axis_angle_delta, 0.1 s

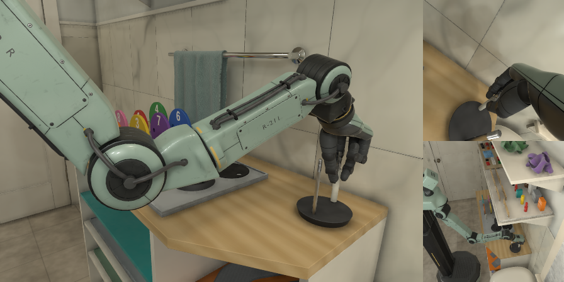R 756 -33 93, 11 3 -99, 97 21 11, 4, tips 19 42 149, 31 65 150, 8 66 150, -14 52 68. Base. Camera 225 -427 345, 45 84 -29, 88 -47 1

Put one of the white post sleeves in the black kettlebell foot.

position: 0.0 0.0 3.9; rotation: -0.13 -0.99 -0.10 0.1; gripper: 0.6; thumb: 0.0 -0.1 0.0; index: 0.0 0.1 0.0; middle: 0.0 0.0 0.0; ring: 0.0 0.0 0.0
base: 0.0 0.0 0.0
